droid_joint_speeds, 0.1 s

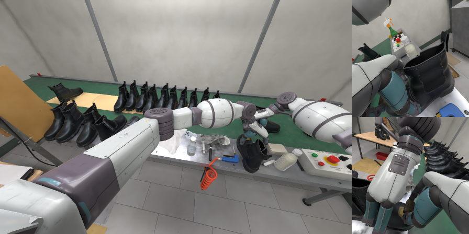R joints 72 53 -66 67 114 -82 -65, 686 -392 122, -26 5 -96, 23 97 -1, 23, tips 22 27 153, 23 83 154, 9 56 79. L joints 78 -6 -84 62 89 -56 -31, 607 -384 95, -7 1 -100, 6 100 0, 80, tips 21 -8 153, 30 -108 155, 6 -109 155. Torso joints 557. Base. Head 8 42. Camera 127 12 694, 74 10 -67, 14 -99 0

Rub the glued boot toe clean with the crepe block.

[-0.06, 0.01, -0.02, 0.02, -0.02, 0.04, -0.01, 0.94, 0.000, 0.000, 0.000, 0.000, 0.000, 0.000, 0.000, 0.000, 0.000, -0.09, -0.02, -0.04, -0.08, -0.03, 0.08, -0.04, 0.32, 0.000, 0.000, 0.000, 0.000, 0.000, 0.000, 0.000, 0.000, 0.000, 0.001, 0.000, 0.000, 0.00, 0.00, 0.00]
